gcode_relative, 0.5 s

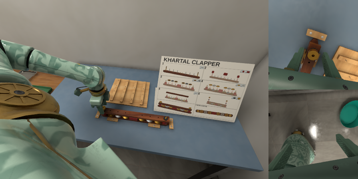R 47 -493 764, -1 0 -100, -72 -69 1, 110. L 276 424 886, 0 1 -100, 78 63 1, 46. Base. Head 43 46. Camera 117 55 1397, 51 48 -72, 68 -73 0

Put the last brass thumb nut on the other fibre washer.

T2 G91 G1 X24.8 Y-5.6 Z67.5 A0.1 B-0.2 C10.0 S45.9
